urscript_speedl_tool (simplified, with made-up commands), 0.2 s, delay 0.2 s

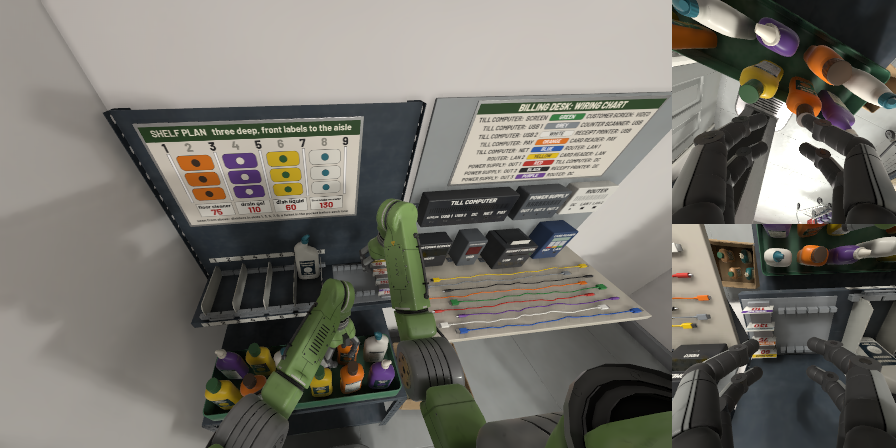R 137 578 471, -3 97 24, -99 0 -10, 53, tips 18 -35 146, 18 34 146, -18 35 146, -18 -34 146. L 11 769 267, 3 98 -21, 86 8 50, 38, tips 19 27 147, 18 -27 147, -18 -27 146, -18 27 146. Base. Camera 1700, 0 65 76, 100 0 0

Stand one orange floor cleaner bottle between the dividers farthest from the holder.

right: speedl(in_tool([0.000, -0.002, 0.001, 0.00, 0.00, 0.00]), a=5)
right: rq_move(148)
right: set_thumb([0.000, 0.000, 0.000])
right: set_index([0.000, 0.000, 0.000])
right: set_middle([0.000, 0.000, 0.000])
right: set_ring([0.000, 0.000, 0.000])
left: speedl(in_tool([-0.001, 0.050, 0.101, 0.00, -0.03, 0.32]), a=5)
left: rq_move(178)
left: set_thumb([0.000, 0.000, 0.000])
left: set_index([0.000, 0.000, 0.000])
left: set_middle([0.000, 0.000, 0.000])
left: set_ring([0.000, 0.000, 0.000])
set_base([0.000, 0.000, 0.00])
